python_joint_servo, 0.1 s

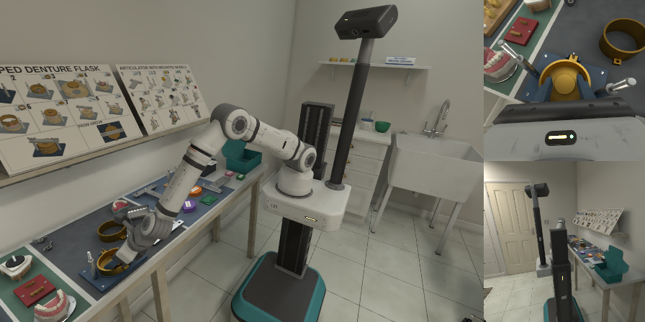R joints 22 57 87 -91 30 -56, 682 -377 32, 29 -65 -70, -91 -40 0, 48. Torso joints 527. Base. Camera 983 240 645, -80 -44 -40, -50 86 4
arm.servo_j([0.393, 0.990, 1.522, -1.581, 0.516, -0.969])
arm.gripper.move(0.048)
torso.move(0.527)
base.move(0.000, 0.000, 0.000)

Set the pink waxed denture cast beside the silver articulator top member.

arm.servo_j([0.393, 0.971, 1.529, -1.562, 0.516, -0.992])
